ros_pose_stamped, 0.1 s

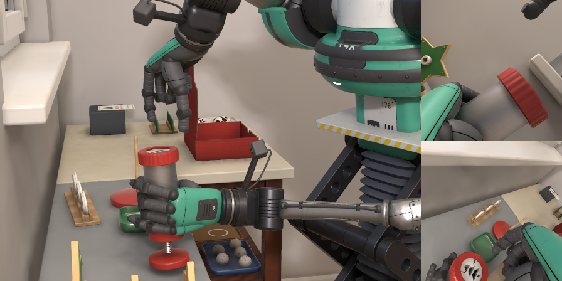R 479 -38 252, 0 -1 -100, 5 -100 1, 52, tips 15 1 124, 15 92 126, 6 44 75, -10 40 66, -22 39 60. L 508 -87 132, 54 -83 10, -83 -55 -10, 6, tips 22 -26 126, 25 -56 122, 6 -38 104, -10 -36 101, -28 -75 110. Camera 967 813 453, -54 -81 -24, -83 56 -1
right_pose: {position: {x: 0.4789, y: -0.0378, z: 0.2521}, orientation: {x: 1.000, y: 0.024, z: -0.002, w: 0.007}}
right_gripper: {position: 0.0519}
right_thumb: {thumb_x: 0.0153, thumb_y: 0.0012, thumb_z: 0.1243}
right_index: {index_x: 0.0148, index_y: 0.0924, index_z: 0.1255}
right_middle: {middle_x: 0.0059, middle_y: 0.0437, middle_z: 0.0746}
right_ring: {ring_x: -0.0100, ring_y: 0.0400, ring_z: 0.0662}
right_little: {little_x: -0.0216, little_y: 0.0392, little_z: 0.0596}
left_pose: {position: {x: 0.5080, y: -0.0869, z: 0.1317}, orientation: {x: 0.572, y: -0.349, z: 0.670, w: 0.320}}
left_gripper: {position: 0.0059}
left_thumb: {thumb_x: 0.0220, thumb_y: -0.0261, thumb_z: 0.1257}
left_index: {index_x: 0.0246, index_y: -0.0563, index_z: 0.1220}
left_middle: {middle_x: 0.0058, middle_y: -0.0376, middle_z: 0.1036}
left_ring: {ring_x: -0.0097, ring_y: -0.0358, ring_z: 0.1009}
left_little: {little_x: -0.0278, little_y: -0.0755, little_z: 0.1096}

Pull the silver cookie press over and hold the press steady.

right_pose: {position: {x: 0.4777, y: -0.0378, z: 0.2408}, orientation: {x: 1.000, y: 0.024, z: -0.003, w: 0.007}}
right_gripper: {position: 0.0520}
right_thumb: {thumb_x: 0.0153, thumb_y: 0.0010, thumb_z: 0.1243}
right_index: {index_x: 0.0153, index_y: 0.0919, index_z: 0.1254}
right_middle: {middle_x: 0.0059, middle_y: 0.0430, middle_z: 0.0747}
right_ring: {ring_x: -0.0101, ring_y: 0.0404, ring_z: 0.0667}
right_little: {little_x: -0.0214, little_y: 0.0391, little_z: 0.0597}
left_pose: {position: {x: 0.5099, y: -0.0683, z: 0.1338}, orientation: {x: 0.573, y: -0.350, z: 0.669, w: 0.320}}
left_gripper: {position: 0.0000}
left_thumb: {thumb_x: 0.0215, thumb_y: -0.0422, thumb_z: 0.1230}
left_index: {index_x: 0.0220, index_y: -0.0468, index_z: 0.1186}
left_middle: {middle_x: 0.0069, middle_y: -0.0315, middle_z: 0.0943}
left_ring: {ring_x: -0.0087, ring_y: -0.0288, ring_z: 0.0920}
left_little: {little_x: -0.0278, little_y: -0.0750, little_z: 0.1096}
